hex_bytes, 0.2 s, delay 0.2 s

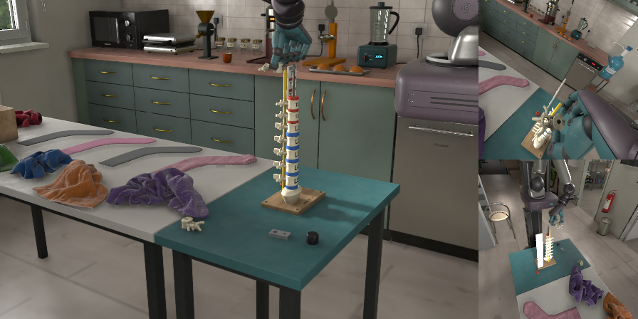R 89 201 1264, -21 97 12, 43 -2 90, 15, tips 17 26 107, 17 66 108, 6 45 63, -11 43 56, -22 42 51. Base. Camera 561, 0 32 95, 100 1 0

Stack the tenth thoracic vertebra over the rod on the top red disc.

7D58A881C7D080B8F3FFF800800800800800800800800800800800800800800800800800800
